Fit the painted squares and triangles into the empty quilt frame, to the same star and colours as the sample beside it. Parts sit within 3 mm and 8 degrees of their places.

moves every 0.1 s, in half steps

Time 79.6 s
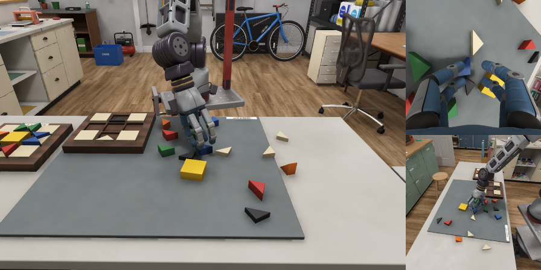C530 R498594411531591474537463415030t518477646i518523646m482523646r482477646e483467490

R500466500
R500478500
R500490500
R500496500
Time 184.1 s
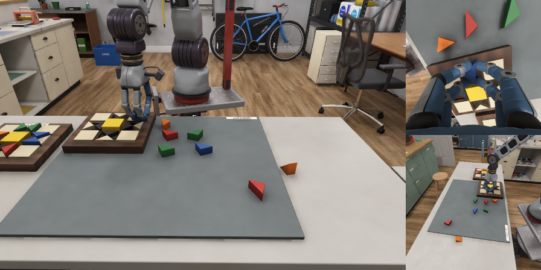C530 R448586437501600499481499402006t519490646i518512646m482511646r482488646e474462505

R459508487499466502500
R481508492500484500500t499506497i501490496m501490495r501510496
R495506497502494501500t499505498i501492497m501492496r501508497
Ri501492497m501492496r501508497
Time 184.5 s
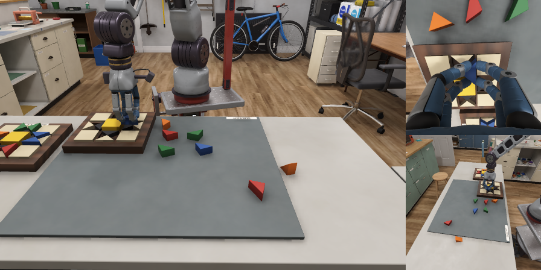C530 R443588435501600500497500400006t519490646i518512646m482511646r482488646e471464501

R500500500499500502500i501492497m501491497r501508497
Ri501492497m501491497r501508497
hold
hold
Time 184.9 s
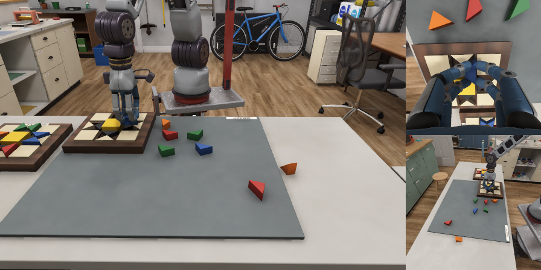C530 R443588435500600499497499400006t519490646i518512646m482511646r482488646e471464501

R502512501501498498500
R502524501499496497500
R502526501i501492497m501491496r501508497
R502518501i501492497m501491496r501509497
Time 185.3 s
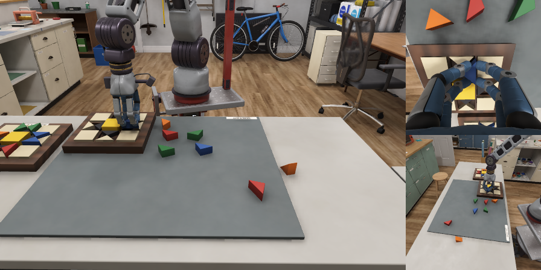C530 R443591435501600499499499400006t519490646i518512646m482511646r482488646e470465499

R501512503i501492497m501491497r501509497
R500508504t499505498i501492497m501491497r501509497
R500508504i501492497m501491496r501509496
R499510502i501492497m501491496r501509496
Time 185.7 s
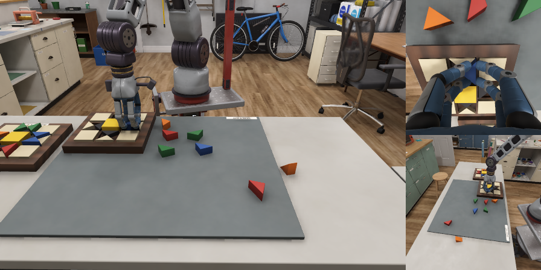C530 R443594436501600499499499400006t519489646i518512646m482511647r482488646e469465498

R500508500i501492497m501491496r501509496
R501506498t499504498i501494497m501493497r501507497
Rt500501499i500498499m500498499r500502499
R498500499t500499500i500501500m500501500r500499500
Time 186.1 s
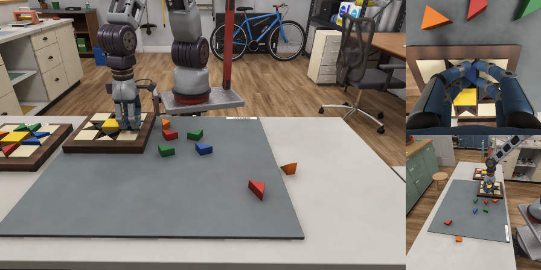C530 R443595436501600499499499400007t519489646i518512646m482511646r482487646e469465497

hold
Rt500499500i500501500m500501500r500499500
Rt500499500i500501500m500501500
Rt500497500i500503500m500503500r500497500
Rt500494500i500505500m500505500r500495500
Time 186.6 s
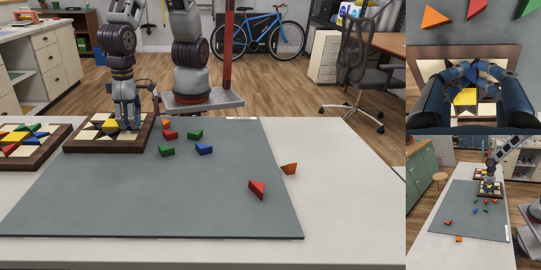C530 R443595436501600499499499400012t519487646i518514646m482514647r482485646e469465497

Ri500504500
Rt500497500i500502500r500498500
hold
hold
R500492500
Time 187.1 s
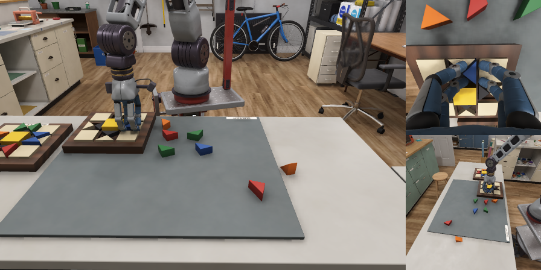C530 R443595436501600499499499400020t519482647i518518646m482518647r482482646e469465497

R504482500
R514474499500504500500
R530472498502510501500
R558478498502516501500
